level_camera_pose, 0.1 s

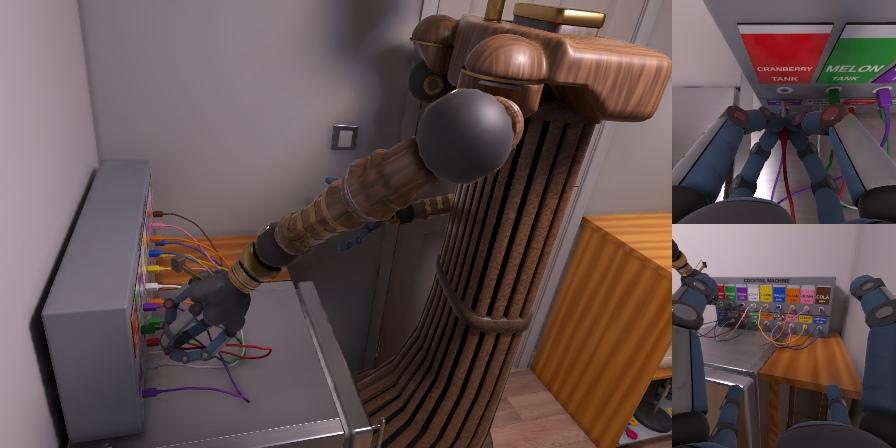R 67 654 1359, -84 -17 -52, -48 68 56, 195, tips 0 -110 179, 109 0 179, 0 109 179, -109 0 179. L -245 640 701, -66 73 -18, -69 -48 54, 13, tips 0 14 175, 12 0 174, 3 -18 176, -17 4 176. Base. Camera 810, 4 45 89, 100 -10 0
R517664590416483448452568556195t500500500i500500500m500500500r500500500 L439660425434573482431452554013t500500500i500500500m500500500r500500500 B500500500

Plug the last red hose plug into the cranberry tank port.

L439660425434573482431452554000t500500499i500500499m497506497r506496497
